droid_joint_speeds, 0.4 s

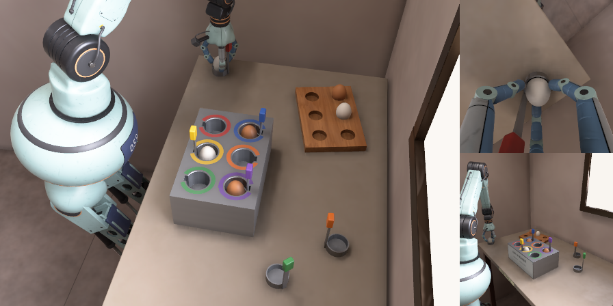R joints -48 35 115 -12 26 -43, 275 337 42, -1 0 -100, -21 98 0, 45, tips 0 -30 147, 27 16 147, -26 15 146. Torso joints 279. Base. Camera 446 -960 1088, -7 66 -75, 99 10 -1

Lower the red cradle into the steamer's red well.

[-0.01, -0.20, 0.00, 0.07, 0.20, -0.07, 0.68, 0.000, 0.000, 0.000, 0.000, 0.000, 0.000, 0.000, 0.000, 0.000, 0.000, 0.000, 0.000, 0.000]
